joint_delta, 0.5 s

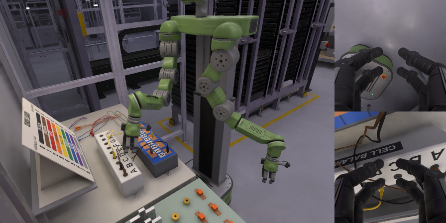R joints -29 20 28 71 35 -129 4, 593 33 964, 33 -3 -94, 37 92 10, 18, tips 18 -17 147, 18 17 146, -18 17 146, -18 -17 147. L joints 105 -30 54 50 155 87 -103, 4 489 670, 0 1 -100, 89 47 0, 24, tips 18 20 146, 18 -20 147, -18 -20 147, -18 20 147. Torso joints 742. Base. Camera 920 747 1586, -55 -67 -49, -75 66 -6

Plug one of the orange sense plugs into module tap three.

R534467531514542461531501t500500500i500500500m500500500r500500500 L500501499499500499500499i500500500m500500500r500500500 B500500500
